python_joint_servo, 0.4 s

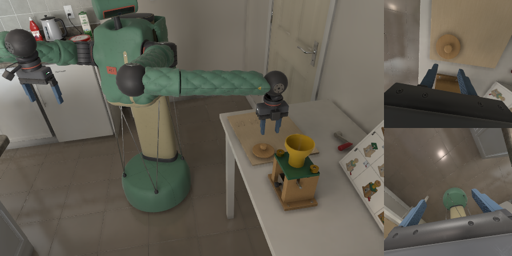R joints 113 29 -87 103 -68 98 -103, 684 1 361, 0 0 -100, 0 -100 0, 110. L joints 103 5 93 106 79 83 -90, 471 805 150, 0 0 -100, -35 94 0, 48. Torso joints 599. Base. Camera 1396 777 824, -77 -25 -58, -25 97 -8
right.servo_j([1.967, 0.505, -1.525, 1.804, -1.183, 1.715, -1.806])
right.gripper.move(0.110)
left.servo_j([1.806, 0.083, 1.621, 1.852, 1.376, 1.443, -1.563])
left.gripper.move(0.048)
torso.move(0.599)
base.move(0.000, 0.000, 0.000)

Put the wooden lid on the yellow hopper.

left.servo_j([1.766, 0.079, 1.680, 1.929, 1.437, 1.392, -1.631])
